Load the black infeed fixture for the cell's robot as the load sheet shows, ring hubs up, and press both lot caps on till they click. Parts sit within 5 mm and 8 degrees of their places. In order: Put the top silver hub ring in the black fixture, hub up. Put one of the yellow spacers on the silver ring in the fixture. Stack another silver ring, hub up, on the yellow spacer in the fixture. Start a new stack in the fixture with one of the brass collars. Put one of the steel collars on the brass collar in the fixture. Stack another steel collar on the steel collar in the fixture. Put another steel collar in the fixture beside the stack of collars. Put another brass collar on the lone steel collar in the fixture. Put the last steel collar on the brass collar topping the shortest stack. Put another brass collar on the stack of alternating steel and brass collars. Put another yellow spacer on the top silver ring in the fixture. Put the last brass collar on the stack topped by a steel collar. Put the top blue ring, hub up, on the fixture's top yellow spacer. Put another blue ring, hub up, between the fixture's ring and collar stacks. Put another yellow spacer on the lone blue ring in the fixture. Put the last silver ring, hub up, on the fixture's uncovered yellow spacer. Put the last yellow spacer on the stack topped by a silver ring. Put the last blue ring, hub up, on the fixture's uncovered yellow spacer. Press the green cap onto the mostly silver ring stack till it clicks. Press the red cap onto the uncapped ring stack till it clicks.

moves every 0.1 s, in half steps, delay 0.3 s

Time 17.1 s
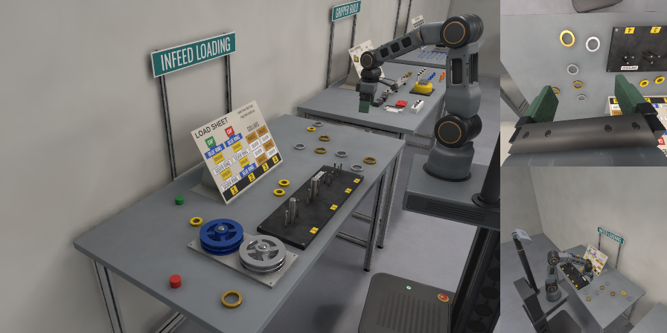C528 R614634629500600501457501410094e661550568

hold
B504500505
B516500519
B530501538
R492502501 B544502555
B552503564
B555503566
B552503563
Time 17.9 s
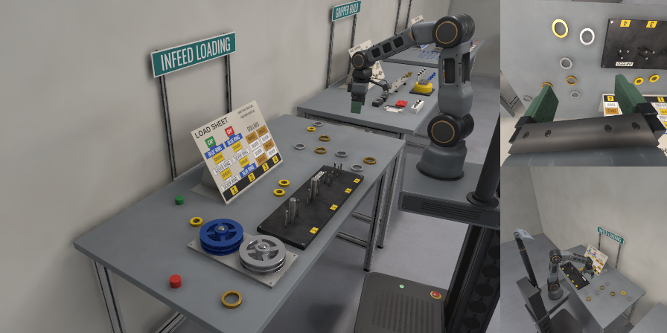C528 R601634627499600501464500407094e655550569

B545502554
B534502541
B519501522
R506498501 B506500508
B500500506
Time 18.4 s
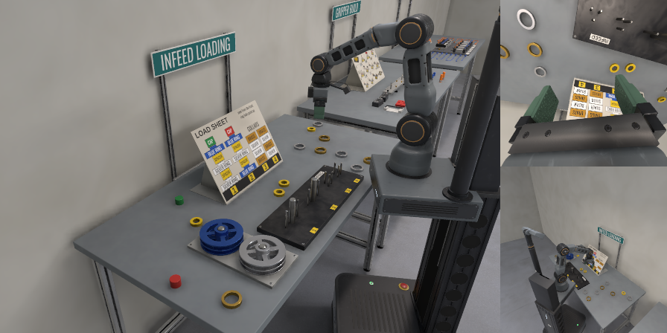C528 R561634615500600501485501401094e626550571

B499500517
B500500529
B500500539
B501501548
B501501555
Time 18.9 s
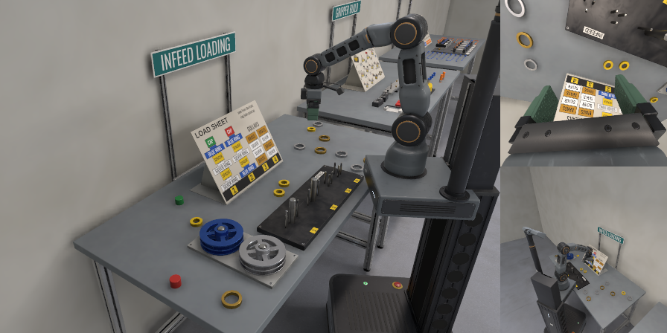C528 R556634611499600501490501400094e621550570

R498500498 B501501562
B501501568
B501501573
B501501577
B501501582
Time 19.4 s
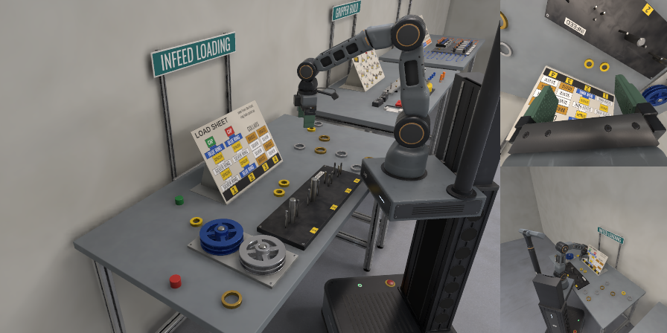C528 R547634592499600500509501400094e619550564

B502501584
B502501586
B501501585
B501501584
B501501584
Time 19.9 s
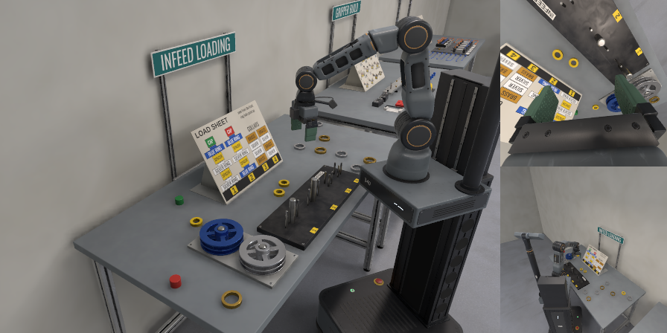C528 R541634561499600500538501407094e618550556

B501501580
B501501575
B501501571
B501501564
B500501557
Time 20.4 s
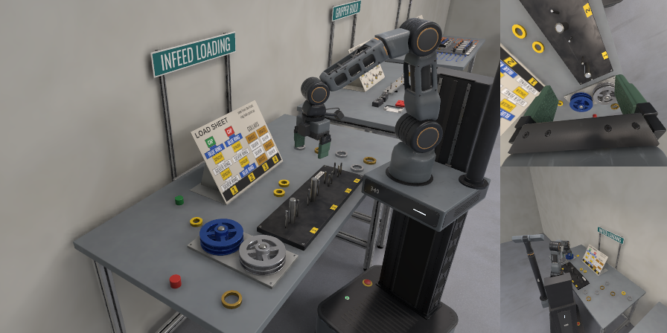C528 R545634529499600500563501422094e619550547

B500501550
B500501542
B500501534
B500501523
R500500502 B500501514
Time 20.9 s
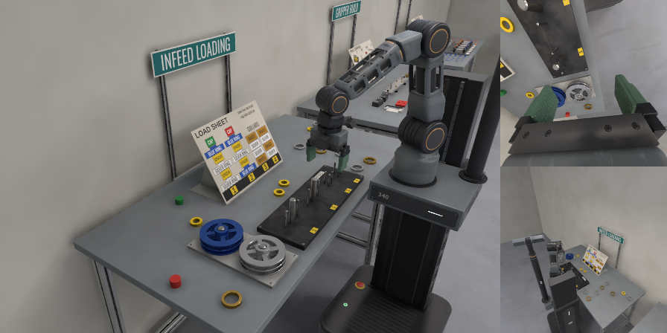C528 R553634508499600500578501438094e622550540

R498500502
hold
hold
hold
B500500500
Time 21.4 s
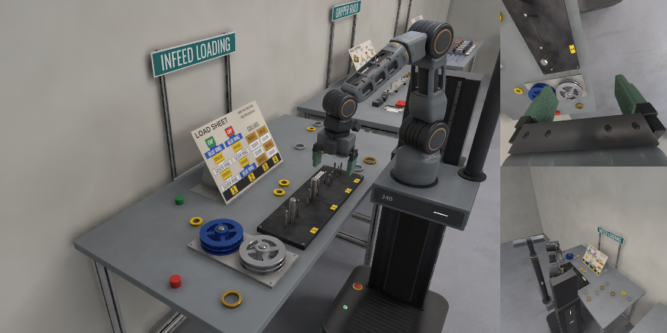C528 R556634502499600500582501443094e624550538

R500504500
R500514500e500514500
R500528500e500530500
R500542500e500542500
R500550500e498544500
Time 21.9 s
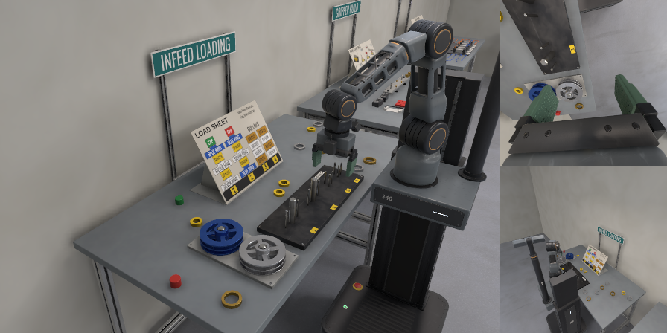C528 R556634502499600500582501443094e624550538

R500554500e496546497
R500548500e498544500
R500542500e500542500
R500542500e500542500
R500542500e500542500
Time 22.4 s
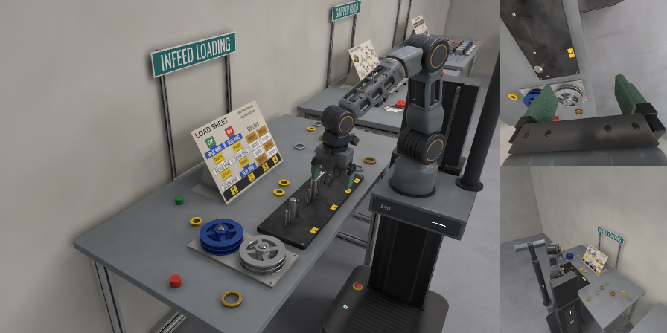C528 R556647502499600500582501443094e623559538

R500542500e500542500
R500540500e500542500
R500540500e500542500
R500540500e500542500
R500540500e500542500
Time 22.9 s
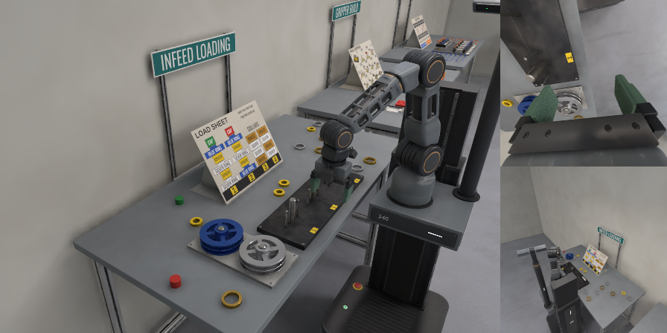C528 R556658502499600500582501443094e623570538

R500540500e500542500
R500536500e502542500
R500526500e506540503
R500514500
hold
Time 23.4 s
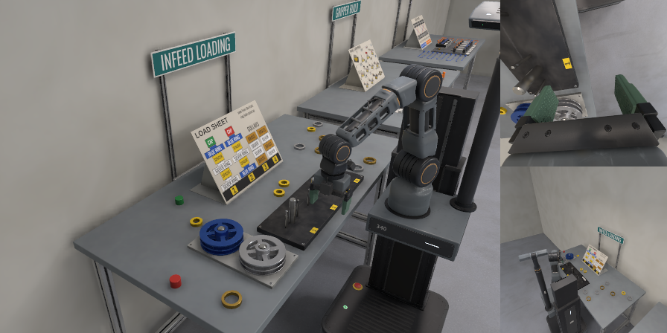C528 R556668502499600500582501443094e623581538

hold
R500502500
hold
R498500500
R477504490
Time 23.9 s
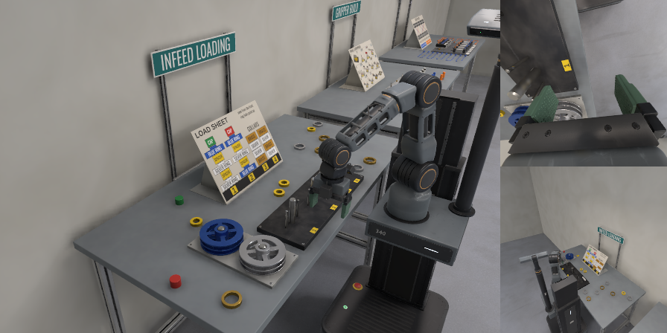C528 R556671502499600500582501443094e624586538

R449508476500500498467
R418514460
R399516451
R390518447
R386518446
R386518446
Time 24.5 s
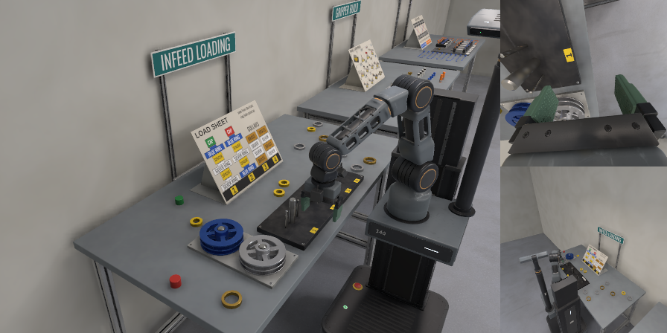C528 R546672498500600500582500443092e614589534

R388518447
R401516453
R416512460
R438508470
R459506480
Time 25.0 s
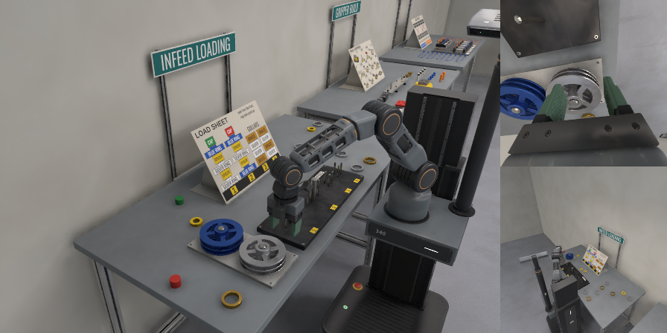C528 R517676484501600500582500443061e590606521

R479504490
R491502496
R498500500
hold
hold
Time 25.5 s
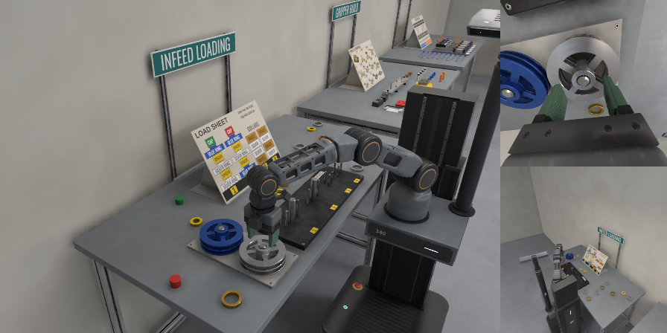C528 R503678477500600500582500442061e578623515

hold
R500516500
R500534500
R500542500
R500538500
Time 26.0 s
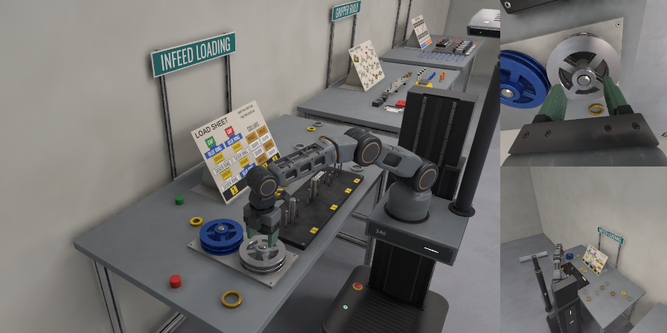C528 R503678477500600500582500442061e578623515

R500524500
hold
hold
R500498500500500500469
hold
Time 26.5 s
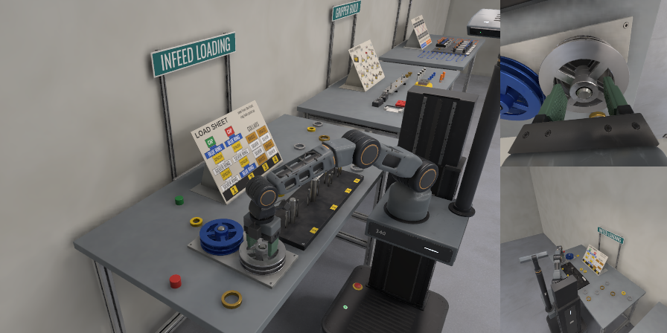C528 R503687477500600500582500442061e577625515

hold
hold
hold
hold
R500500500
hold
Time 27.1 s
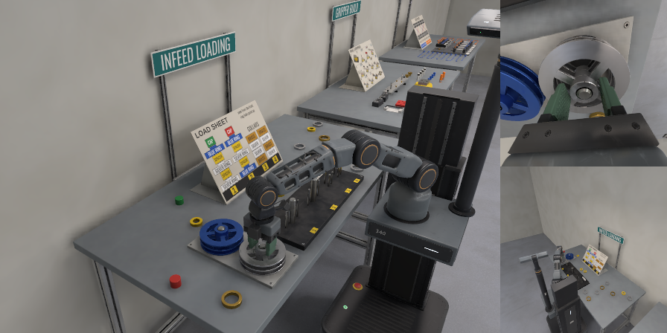C528 R503686477500600500582500442045e577625515

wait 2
R500470500
R503438505
R517416530
R534420559
R549436586
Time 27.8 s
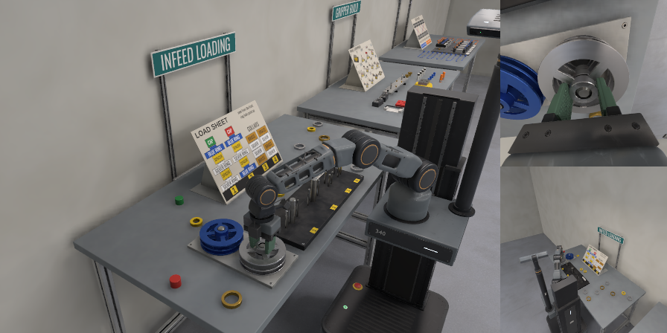C528 R503683477500600500582500442042e577625515

R559454600
R564470605
R562478603
R556486594
R545492577
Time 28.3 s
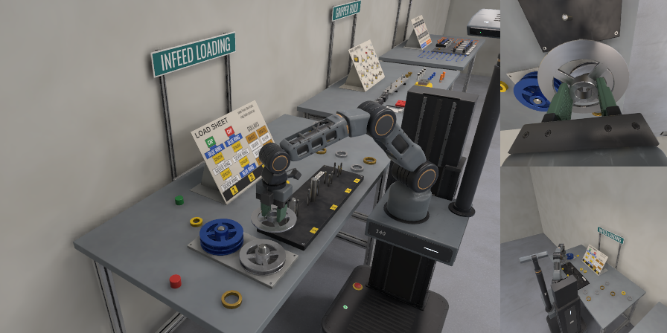C528 R514668496500600500582500442042e589606525

R531494554
R520496534
R511496516
R505498505
hold
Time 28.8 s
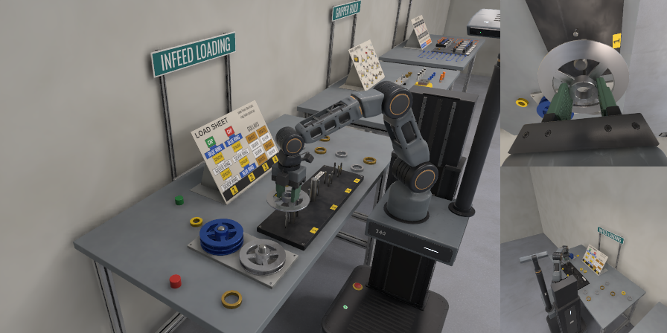C528 R525666516500600500582500442042e603594536

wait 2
R512500514
R522504526
R520512524
R510520512
R504532503
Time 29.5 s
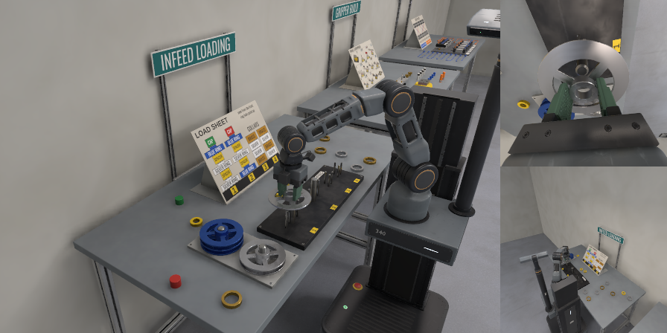C528 R527666518500600500582500443042e605593537

R502540502
R502550500
R502556500500502500500
R502554500
R500544500
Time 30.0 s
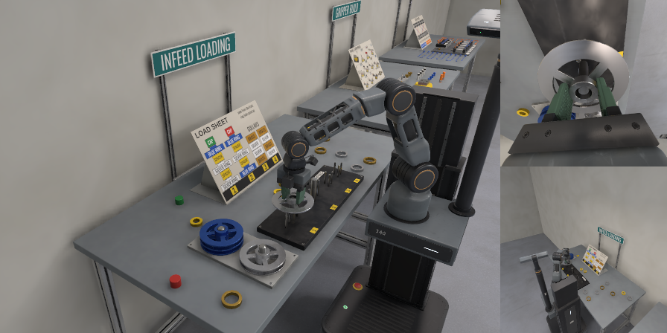C528 R530674521500600500582500443042e605592538

R500526500
hold
hold
hold
hold
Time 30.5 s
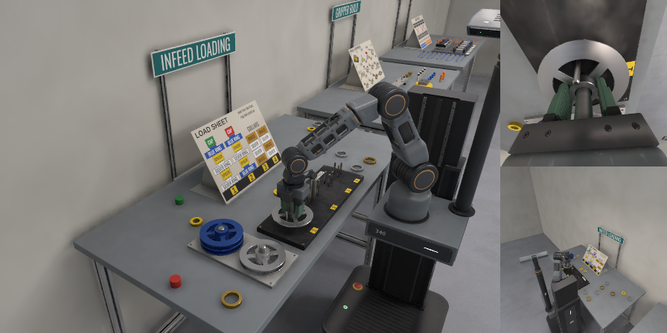C528 R530686521500600500581500442042e600595537

R502500500500500500512
hold
R500498500
hold
hold
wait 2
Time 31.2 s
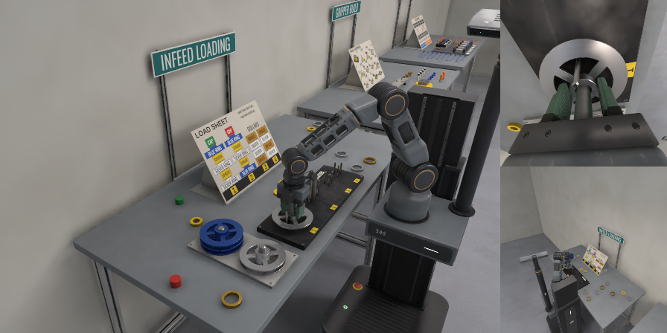C528 R530687521500600500581500442049e600595537

hold
hold
R503472507
R509446518500500500507
R522434547
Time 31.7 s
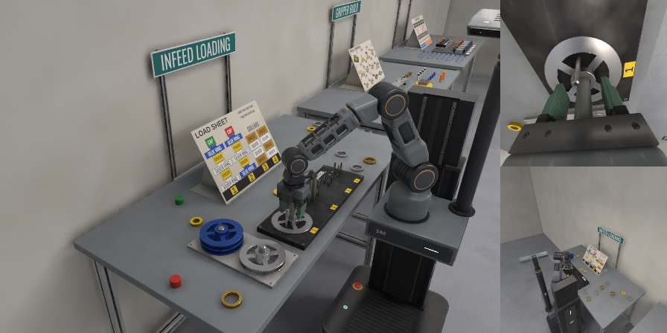C528 R530686521500600500581500442054e600595537

R533442575
R524466600
R508494611500498500500
R486524611
R470540608
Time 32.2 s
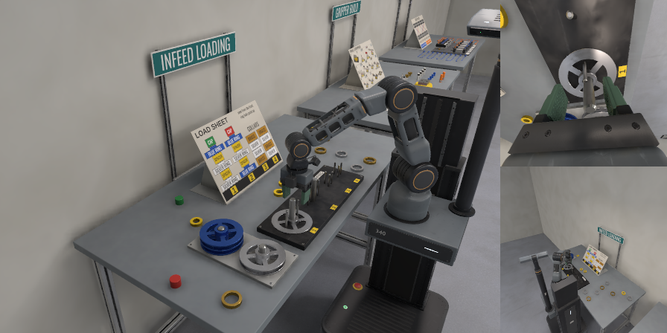C528 R534675530500600500581500442061e609590542

R461552601
R458558594
R463554581
R468544563
R478532543
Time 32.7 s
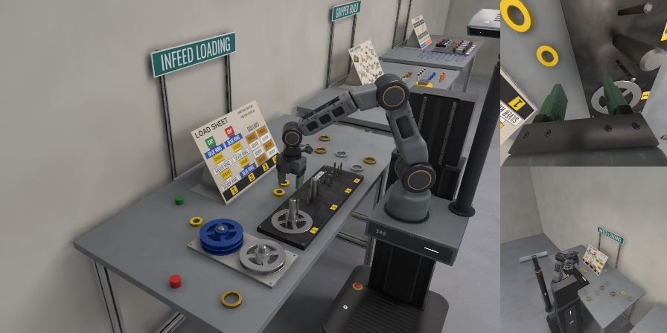C528 R530680558500600500582500443061e604592550

R485522528
R491512515500500500500
hold
hold
hold
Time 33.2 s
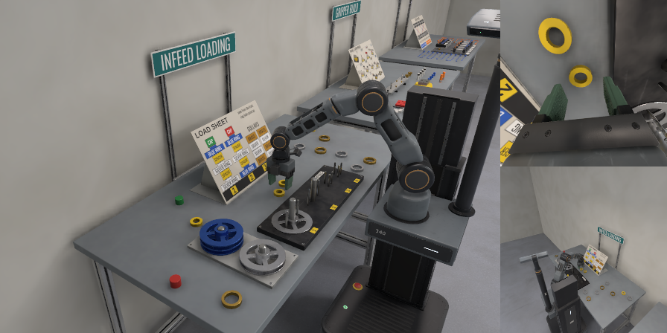C528 R523690572500600500582500443061e594599556

hold
R500518500
R500536498
R500544498
R500540498
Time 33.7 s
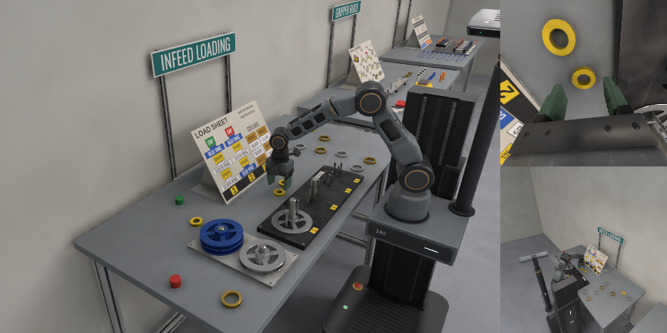C528 R522691573500600500582500443061e593599556

R500524500
hold
hold
R500500500500500500469
R500500500
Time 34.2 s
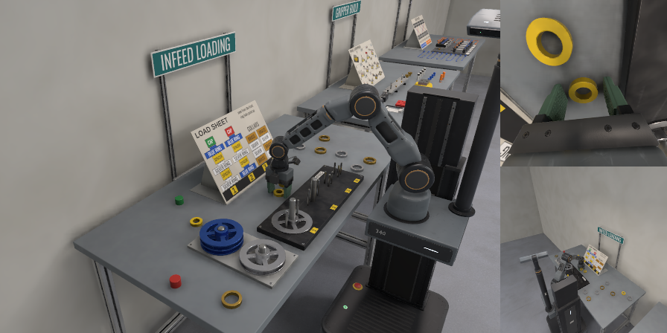C528 R522700573500600500582500443061e590602557

hold
hold
hold
hold
hold
hold
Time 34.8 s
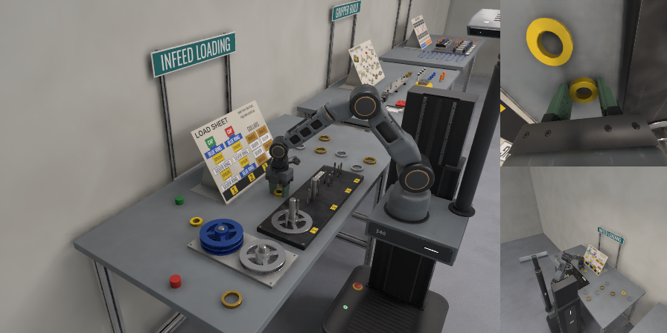C528 R522700573500600500582500443043e590602557

R500470498
R499440492
R503416470
R506412446
R510418423
R513430407
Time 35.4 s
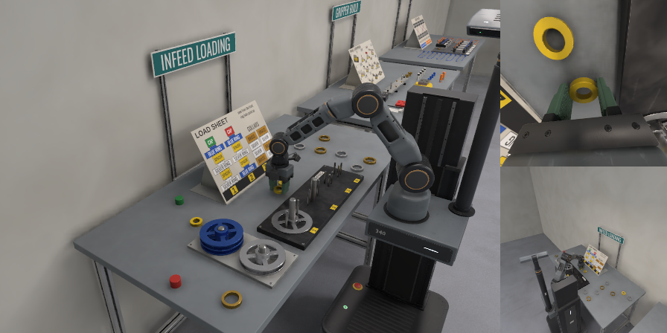C528 R522694572500600500582500443042e592600556

R513444395
R514452391
R514464389
R514474389
R512484403500500500500
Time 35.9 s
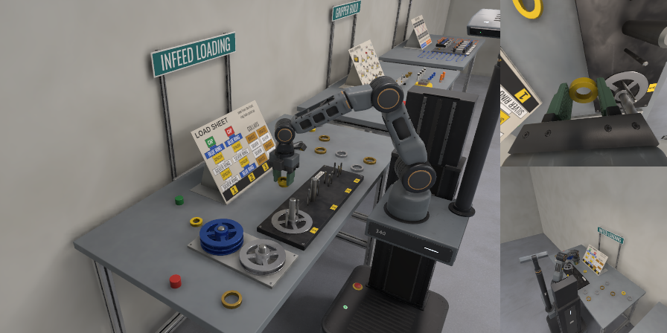C528 R525674552500600500582500443042e603593548

R511492421
R509498443
R505500462
R501500482
hold
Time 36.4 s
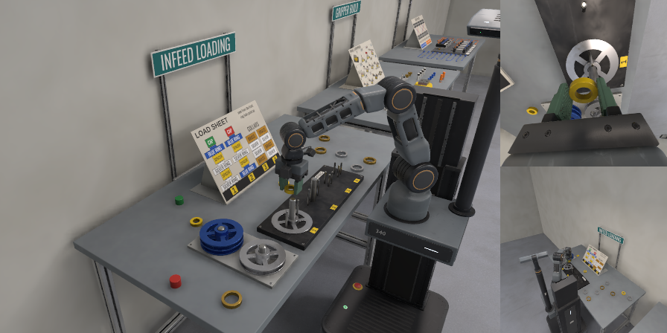C528 R529668526500600501582500443042e607591540

hold
hold
hold
R500514498
R502526498
R502534498
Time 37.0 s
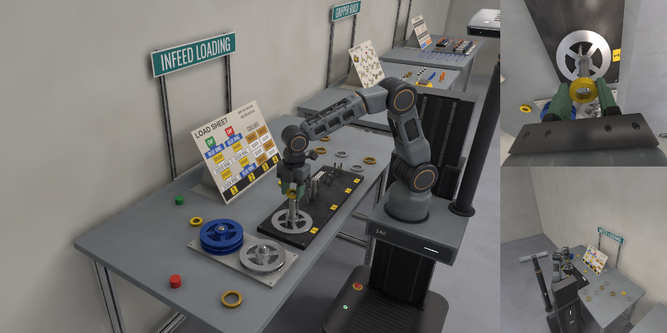C528 R529668521500600500582500443042e607591539

R502538500
R500548500
R500558500
R500558500
R500548500
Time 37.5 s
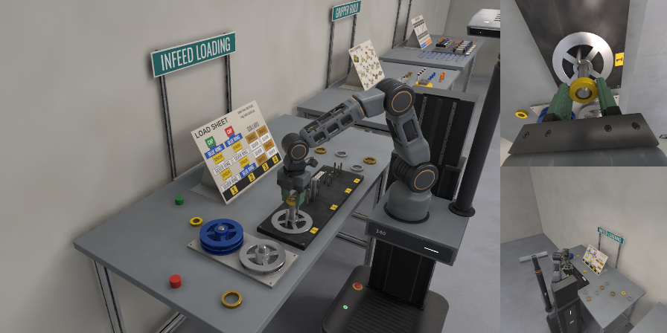C528 R530675521500600500582500443042e605592538

R500528500
R502510500
hold
hold
R500500500500500500512
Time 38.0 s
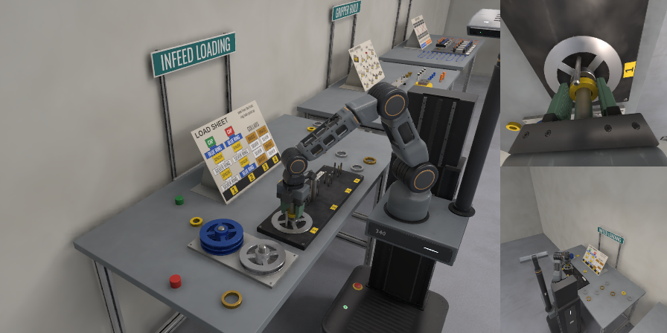C528 R530687521500600500582500443042e600595537

hold
hold
hold
hold
hold
R494474491
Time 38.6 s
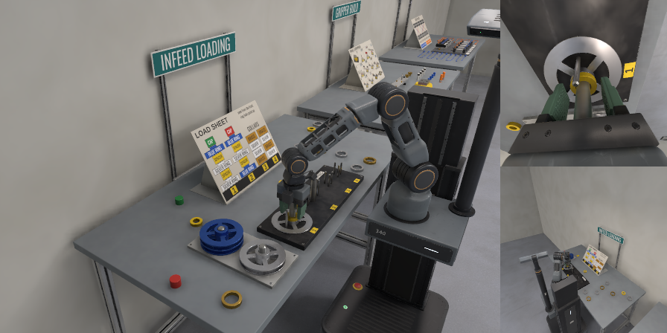C528 R530687521500600500582500443054e600595537

R484454477500500500507
R463462444
R447488415
R438504397
R438506395
R438506397
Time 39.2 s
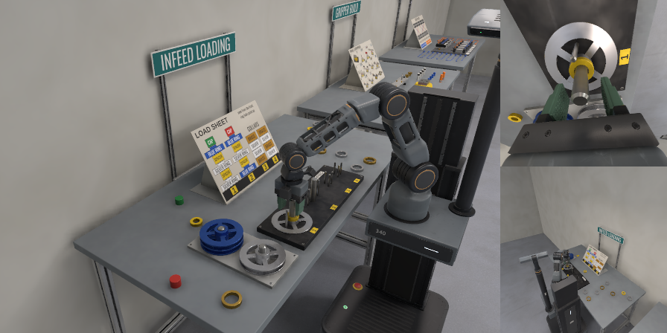C528 R526680516500600500582500443056e600595536

R437506401
R445506413
R456506429
R469504449
R478502465
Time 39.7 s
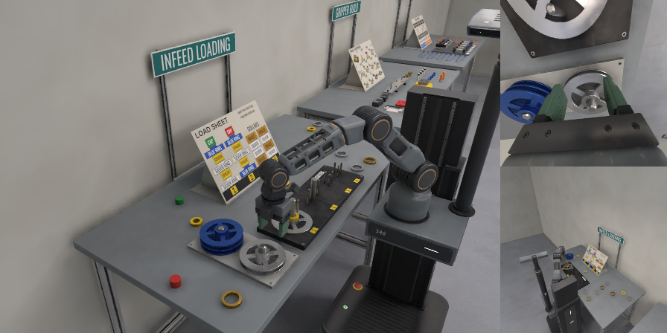C528 R510681489500600500582500443061e584611522

R489502484
hold
hold
hold
hold
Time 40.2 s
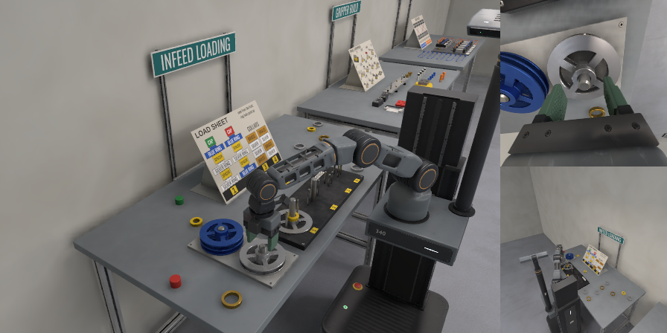C528 R502682477500600500582500443061e577624515

R500518500
R502536500
R502546500
R502540498
R500524498
R500510500
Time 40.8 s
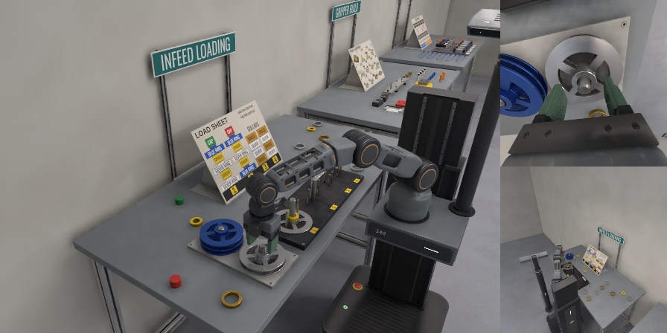C528 R503685477500600500582500443061e577625515

hold
R500500500500500500469
R500498500
hold
hold
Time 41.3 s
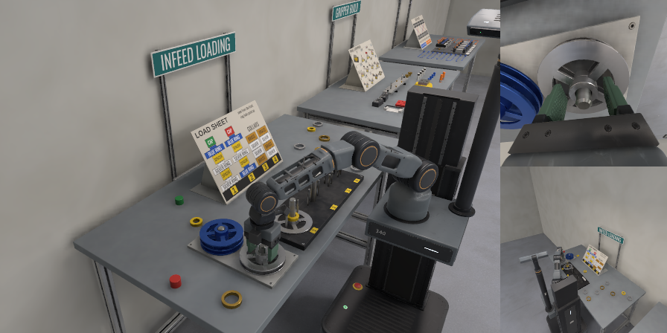C528 R503691477500600500582500443061e576626515

hold
hold
hold
hold
R500472500
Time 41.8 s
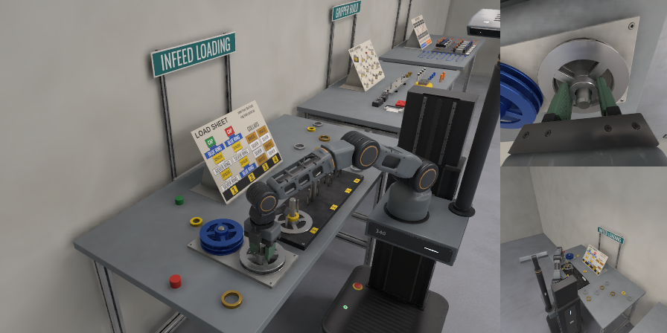C528 R503691477500600500582500443042e576626515

R500440500
R500402502
R503382507
R511378520
R522388537
R537416564
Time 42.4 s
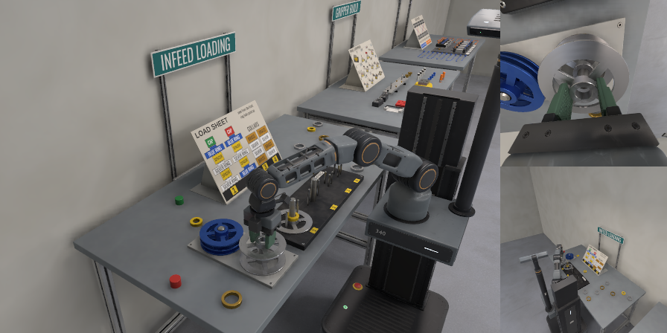C528 R503677477500600500582500443042e578623515

R551448585
R559482598
R561506599
R561524599
R558528594
